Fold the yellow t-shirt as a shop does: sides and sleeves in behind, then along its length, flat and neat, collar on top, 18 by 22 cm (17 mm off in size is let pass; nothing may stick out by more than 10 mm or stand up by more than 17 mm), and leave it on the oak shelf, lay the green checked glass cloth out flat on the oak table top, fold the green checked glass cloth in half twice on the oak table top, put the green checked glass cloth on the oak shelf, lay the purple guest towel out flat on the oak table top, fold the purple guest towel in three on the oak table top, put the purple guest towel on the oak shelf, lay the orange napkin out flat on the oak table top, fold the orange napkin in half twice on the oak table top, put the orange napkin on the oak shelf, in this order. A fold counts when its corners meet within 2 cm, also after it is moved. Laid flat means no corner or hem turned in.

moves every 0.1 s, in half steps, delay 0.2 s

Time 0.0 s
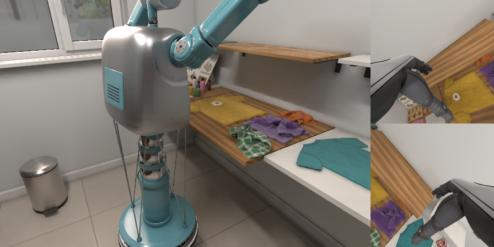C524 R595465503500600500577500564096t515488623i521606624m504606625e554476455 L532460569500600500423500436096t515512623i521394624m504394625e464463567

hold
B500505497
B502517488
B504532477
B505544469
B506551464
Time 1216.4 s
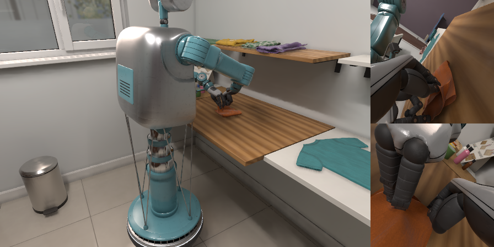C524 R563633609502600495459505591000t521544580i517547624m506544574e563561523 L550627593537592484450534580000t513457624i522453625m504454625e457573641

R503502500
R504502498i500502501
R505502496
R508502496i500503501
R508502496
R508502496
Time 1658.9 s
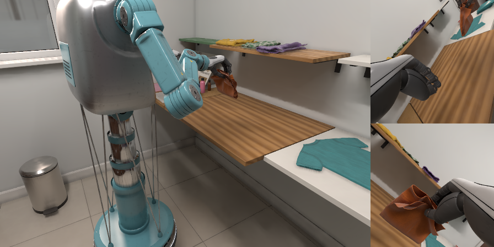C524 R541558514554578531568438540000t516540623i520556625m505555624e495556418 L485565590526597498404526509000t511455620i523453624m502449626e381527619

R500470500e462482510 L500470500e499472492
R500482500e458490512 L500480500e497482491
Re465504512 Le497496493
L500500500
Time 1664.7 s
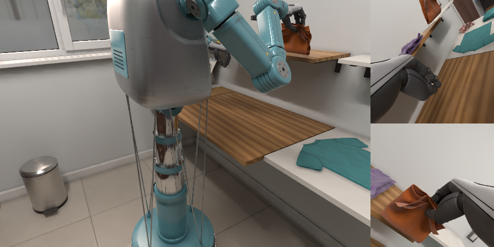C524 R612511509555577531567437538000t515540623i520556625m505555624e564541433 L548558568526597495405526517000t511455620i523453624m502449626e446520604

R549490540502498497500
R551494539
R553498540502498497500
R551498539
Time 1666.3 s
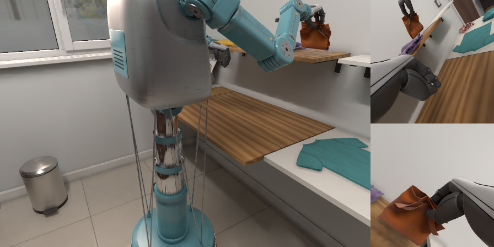C524 R644512533560572536562430537000t516541623i520557625m505555624e571529451 L548558568526597495405526517000t511455620i523453624m502449626e446519604

R497514498
R498510499
hold
hold
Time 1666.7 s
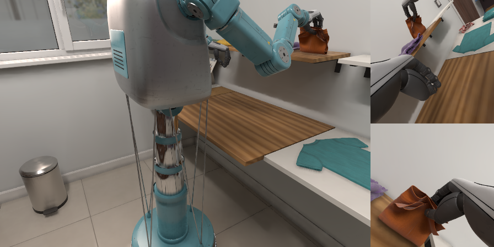C524 R643516533561571536561429536000t516541623i520557625m505555624e569533449 L548558568526597495405526517000t511455620i523453624m502449626e446519604

hold
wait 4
R497502498
R493504496
R489508491
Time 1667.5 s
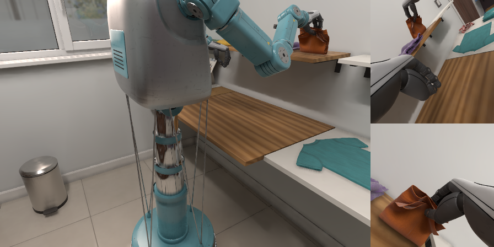C524 R643516533561571536561429536000t516541623i520557625m505555624e568533449 L548558568526597495405526517000t511455620i523453624m502449626e446519604

R482512487
R477516484
R476518482
R476518482
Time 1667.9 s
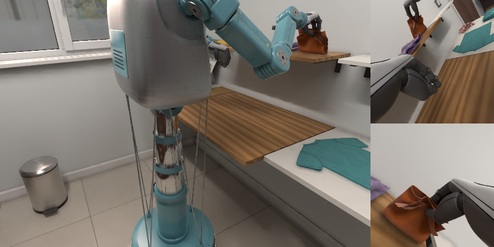C524 R641518531561571536561429536000t516541623i520557625m505555624e567535447 L548558568526597495405526517000t511455620i523453624m502449626e446519604

R475520483
R475522483
R478522483
R478522483e487516474
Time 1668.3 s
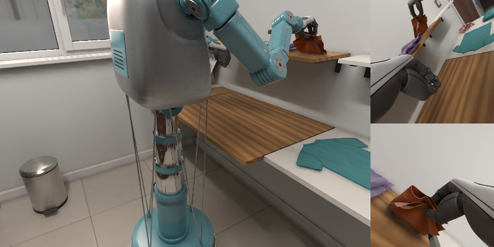C524 R635522527561571536561429536000t516541623i520557625m505555624e563540442 L548558568526597495405526517000t511455620i523453624m502449626e446519604

R478522483
R478524485
R480522486
R480520486
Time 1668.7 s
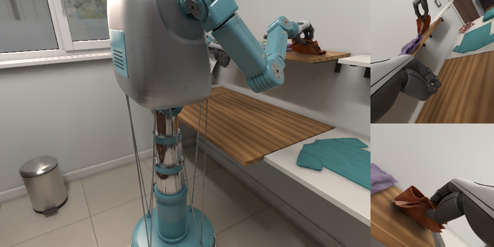C524 R630527523561571536561429536000t516541623i520557625m505555624e560544437 L548558568526597495405526517000t511455620i523453624m502449626e446520604

R482520487
R482520487
R484518488
R485520489
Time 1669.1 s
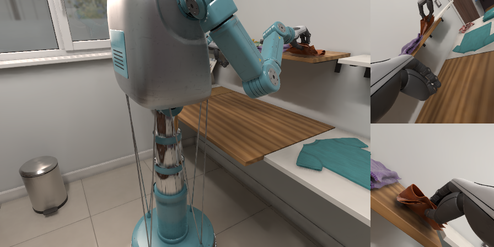C524 R626531520561571536561429536000t516541623i520557625m505555624e556547434 L548558568526597495405526517000t511455620i523453624m502449626e446520604

R485518489
R489514491
R491512492
R494508494
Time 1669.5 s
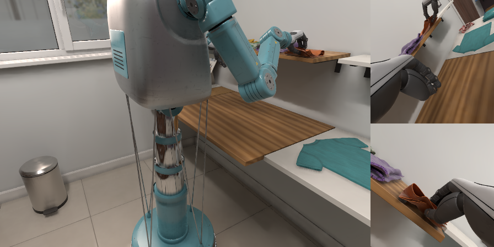C524 R623535518561571536561429536000t516541623i520557625m505555624e552550430 L548558568526597495405526517000t511455620i523453624m502449626e446520604

R497506498
hold
hold
hold
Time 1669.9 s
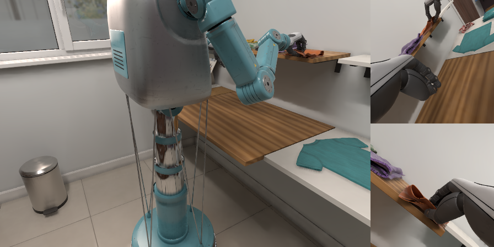C524 R621537517561571536561429536001t515540623i520556625m505555625e551551429 L548558568526597495405526517000t511455620i523453624m502449626e446520604

R500502500t501510496i500493497m500498499
Rt500493501i501508501m499511502
R500504500t500474502i501524501m499525501
R498506499t500467501i500527501m500529500
R498506499499500502500i500522500m500520499
R498506499498500503500
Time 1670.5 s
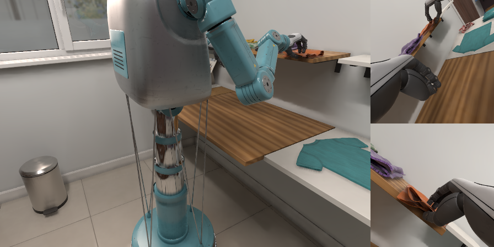C524 R621538517561571536561429536030t516527625i521571626m504572626e550551429 L548558568526597495405526517000t511455620i523453624m502449626e446520604

R498504499497500505500
R498502499496500507500i500501500m500501500
R497502498495500509500t500499501
R497502498495500509500
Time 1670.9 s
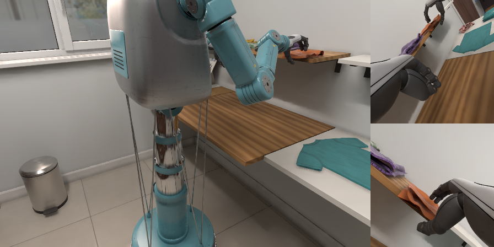C524 R620539516558573535563432537063t516508624i521586626m504586625e551551429 L548558568526597495405526517000t511455620i523453624m502449626e446520604

R497502498495500509500
R497502498495500509500
R495502497495500509500
R495500497496500507500
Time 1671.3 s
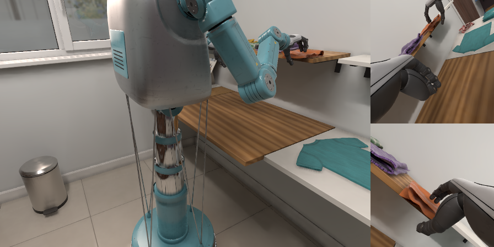C524 R620540516554578532567437540064t515507625i521586626m504586625e552550429 L548558568526597495405526517000t511455620i523453624m502449626e446520604

R495500497496500507500
R498500496495500509500
R498498496494500510500
R497498498493500512500
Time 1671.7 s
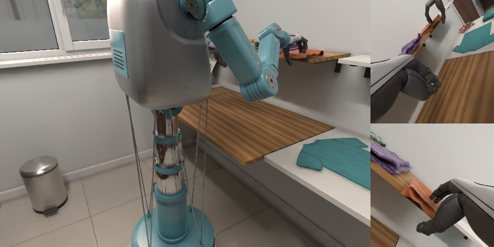C524 R618540515549582529571443542064t515507625i521586626m504586625e554549430 L548558568526597495405526517000t511455620i523453624m502449626e446520604

R497498498493500512500e519486507
R497496498493500512500
R495494497491500511500
R495492497493500512500
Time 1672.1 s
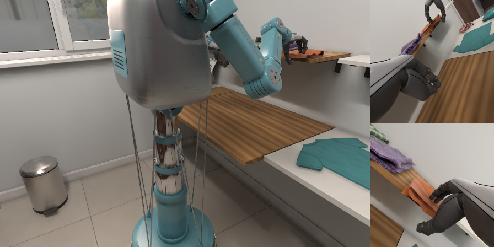C524 R617540514542587525575451544064t515507625i521586626m504586625e557547431 L548558568526597495405526517000t511455620i523453624m502449626e446520604

R497488498493500512500
R497484498493500512500
R498478499493500512500
R500472500493500512500
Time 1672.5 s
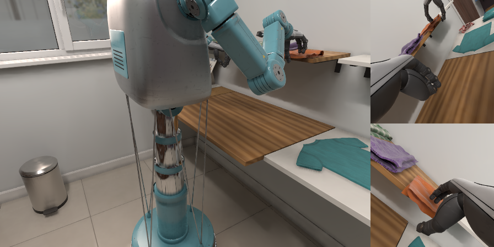C524 R616538514534592520579460547064t515507625i521586626m504586625e560544434 L548558568526597495405526517000t511455620i523453624m502449626e446520604

R501466503493500512500
R503462502493500512500
R503462502494500510500
R503466502495500509500
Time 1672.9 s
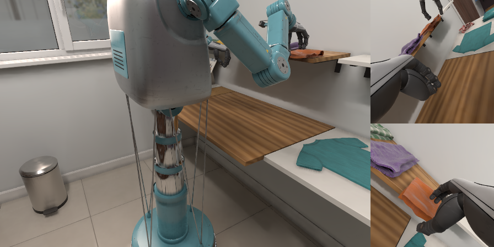C524 R616532514526595516582470549064t515507625i521586626m504586625e565539439 L548558568526597495405526517000t511455620i523453624m502449626e446520604

R505474503494500506500
R505480503495500504500
hold
R500496500
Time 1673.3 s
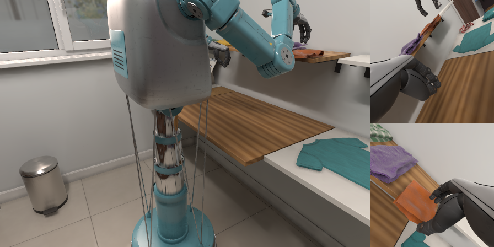C524 R617525514520597512584477550064t515507625i521586626m504586625e569533444 L548558568526597495405526517000t511455620i523453624m502449626e446520604

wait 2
R502500501t500501500i500498500m500497500
R503500502t500503500i500496500m500495500
R506500506i500496500m500495500
R509500508499500502500t500503500i500496500m500495500
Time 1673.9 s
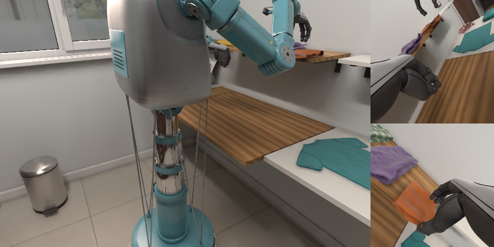C524 R617525514519597511584478550064t515507625i521586626m504586625e570532445 L548558568526597495405526517000t511455620i523453624m502449626e446520604

R513500510t499503500i500495500m500495500
R514500512499500502500t499503500i500495500m500495500
R514498512499500502500t500503500i500495500m500495500
R514498512t500504500i500495500m500495500
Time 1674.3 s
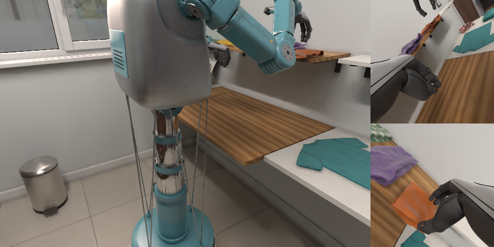C524 R619524516519598511584479550055t515510625i521581626m504579625e571531447 L548558568526597495405526517000t511455620i523453624m502449626e446520604

R514500512499500502500t500504500i500494500m500495500
R514500512t500504500i500494500m500495500
R515498511499500502500t500505500i500494500m500495500
R513498510t500505500i500494500m500495500
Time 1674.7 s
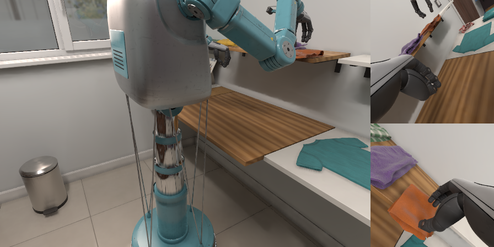C524 R621524518517598510584480550044t515514625i521574626m504573625e572528449 L548558568526597495405526517000t511455620i523453624m502449626e446520604

R513498510501500503500t500505500i500494500m500495500
R514500512t500506500i500494500m500495500
R514500512499500502500t500506500i500494500m500495500e509482505
R514500512t500506500i500494500m500495500e511480502
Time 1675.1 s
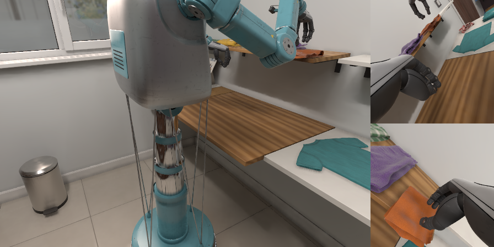C524 R624524521516598509585482550032t515520625i521567626m504567625e573526452 L548558568526597495405526517000t511455620i523453624m502449626e446520604

R515498511499500502500t500506500i500494500m500495500e511480502
R513500510t500507500i500494500m500495500e510482503
R511502509499500502500t500507500i500493500m500495500e507486504
R508508509499500502500t500507500i500493500m500495500
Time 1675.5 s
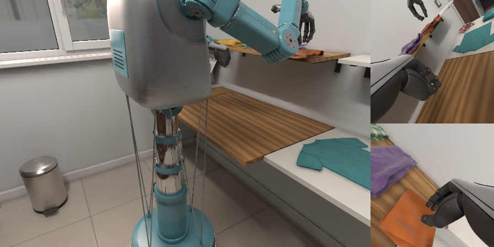C524 R627524523514599509585483550018t515527625i521559626m504561625e575522453 L548558568526597495405526517000t511455620i523453624m502449626e446519604

R505510507499500502500t500507499m500495500
R504512505498500503500t500507499m500495500
R505514503t500506500i500498499m500496500
R505516503499500502500
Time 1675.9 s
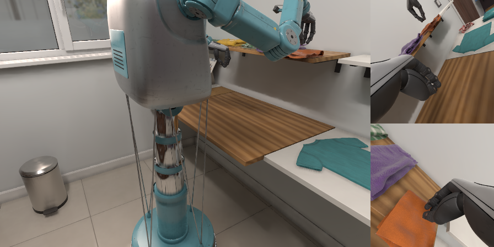C524 R629525525513599508585485550003t515535625i521552626m504555625e575520454 L548558568526597495405526517000t511455620i523453624m502449626e446519604

R502516504499500502500t500505500
R502514504498500503500t501509497i499494498m500497499
R502514504t502521490i498485493m500493496
R502514504499500502500t501513495i499489496m500495498e506496494
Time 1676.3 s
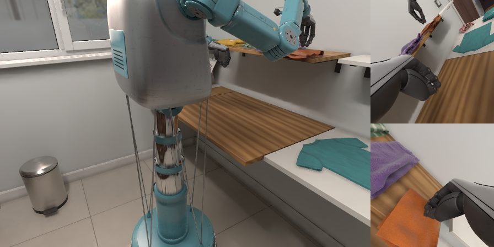C524 R630528526511599507585487551000t515540625i521551626m504551625e575520454 L548558568526597495405526517000t511455620i523453624m502449626e446519604

R502514501499500502500t501505498i500494498m500499499
R503512499t501500499i501497499m500501500
R500510500i500498499
R499510502
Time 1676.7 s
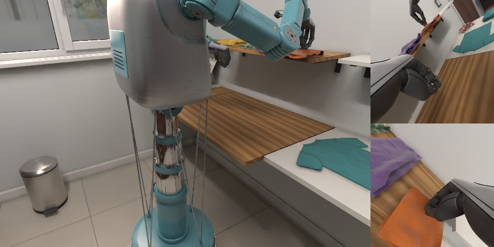C524 R630531526509599505586489551000t515543624i521551626m504548625e576520454 L548558568526597495405526517000t511455620i523453624m502449626e446520604

hold
R500504500
hold
hold
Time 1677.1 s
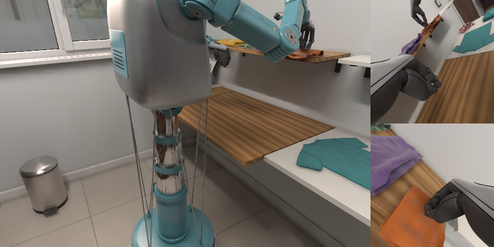C524 R630533526509599505586490551000t515541623i522551625m504549624e575521454 L548558568526597495405526517000t511455620i523453624m502449626e446520604

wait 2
R500502500
R500504500
R500506500
R500508500499500502500
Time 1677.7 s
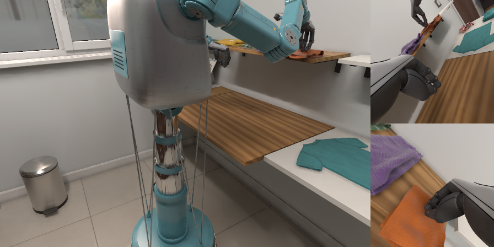C524 R630534526509599505586489551000t515541623i522551625m504549624e575521454 L548558568526597495405526517000t511455620i523453624m502449626e446520604

R500512500
R500512500
R500512500t501503500i499494498m500499500
R500510500499500502500t502516495i498486495m501495498
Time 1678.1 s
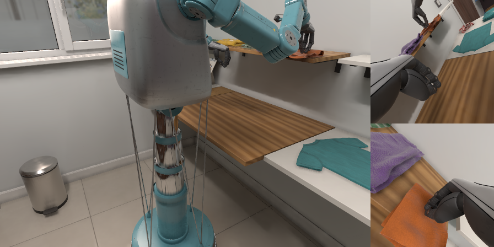C524 R630536526508600505586490551000t515541623i522551625m504549624e575522454 L548558568526597495405526517000t511455620i523453624m502449626e446520604

R500508500t504529486i497478489m501491495
R500506500t506535481i497474486m501489494
Rt506534481
hold
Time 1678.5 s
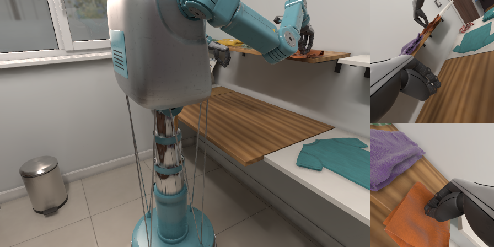C524 R630537526508600505586491551000t514544623i521549625m504548624e574522454 L548558568526597495405526517000t511455620i523453624m502449626e446520604

hold
R502504501
R503504502i496475486
R505504503i496474485m501489494
R508504507
R510504510
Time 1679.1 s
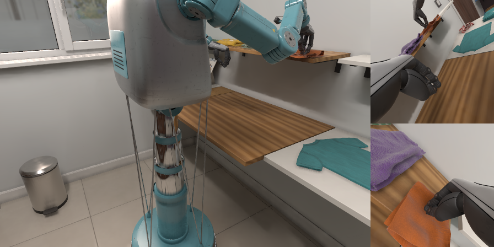C524 R631538526508600505586491551000t513545623i521548625m504547624e574522454 L548558568526597495405526517000t511455620i523453624m502449626e446520604

R512504511m501489494
R513504510t507532481
R511504509
R513504510
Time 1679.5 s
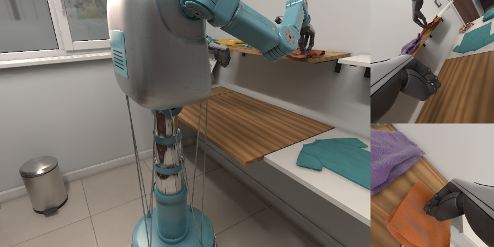C524 R632538528507600505586491551000t513545623i522547625m504547624e575521456 L548558568526597495405526517000t511455620i523453624m502449626e446520604

R513504510
R511504509
R509504508
R508504507
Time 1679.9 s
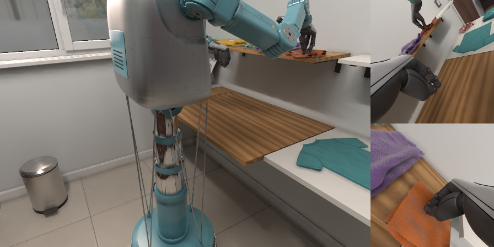C524 R635538530507600505586491551000t514545623i522547625m505547624e575519458 L548558568526597495405526517000t511455620i523453624m502449626e446520604

hold
hold
hold
R502504501
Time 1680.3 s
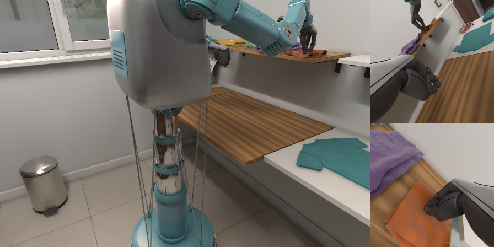C524 R636538531508600505586491551000t514545623i522547625m505547624e575517459 L548558568526597495405526517000t511455620i523453624m502449626e446520604

R503504502
R506504506
R509504508
R511504509
R513504510
R513504510
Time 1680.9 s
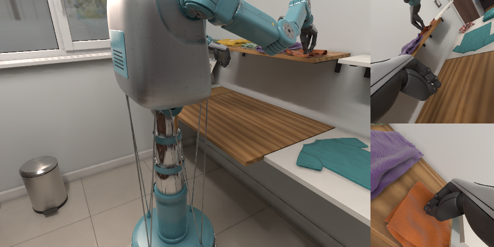C524 R637538532508600505586491551000t514545623i522547625m505547624e575516460 L548558568526597495405526517000t511455620i523453624m502449626e446520604

R513504510
R511504509 Lt498501501
R509504508
R508504507
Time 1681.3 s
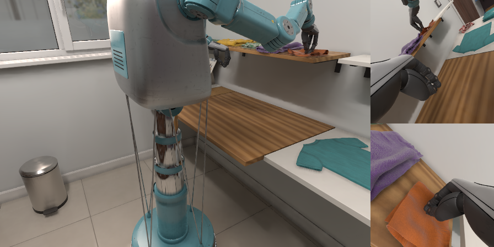C524 R640538534507600505586491551000t514545623i522547625m505547624e575513463 L548558568526597495405526517000t511455620i523453624m502449626e446520604

hold
R503504502
Lt499501500
hold
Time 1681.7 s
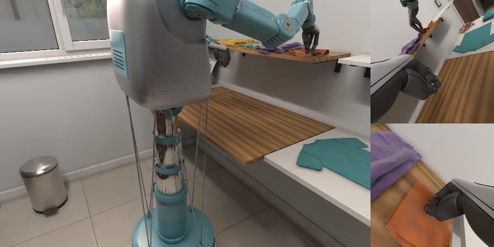C524 R641538535508600505586491551000t514545623i522547625m505547624e575512464 L548558568526597495405526517000t511455621i523453624m502449627e446520604

hold
R502502501
R500500500
R500494500
R500486500
R500480500501500498500
R500478500
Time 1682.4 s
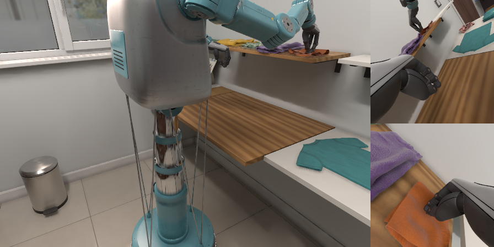C524 R641537535507600504586491551000t514546623i522547625m505547624e575511464 L548558568526597495405526517000t511455621i523453624m502449627e446520604

R499478497502500497500
R499476495502500497500
R494474487503500495500t502502500i499497499m500501500
R488468481504500493500i499499499 Lt499502500
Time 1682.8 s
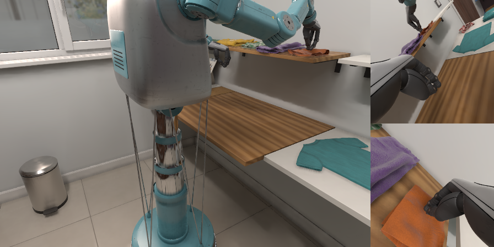C524 R641533535509599505585489551000t514546623i522547625m505547624e576510464 L548558568526597495405526517000t511455621i523453624m502449627e446520604

R484470475505500491500m500501500
R483470469506500490500t501506497m499500499
R480476463507500488500t501505498m499500500
R475482456507500488500t501504498i500498499
